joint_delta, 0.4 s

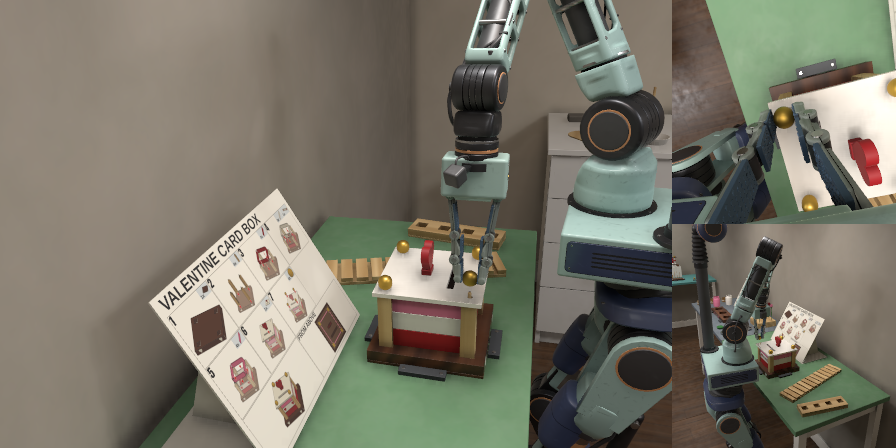R joints 21 23 82 135 -31 39 -14, 220 284 1011, -1 12 -99, 99 13 0, 23. Torso joints 407. Base. Camera 37 1114 1464, 41 -82 -40, -90 -42 -6

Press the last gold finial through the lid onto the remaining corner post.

R502502491510493489499478
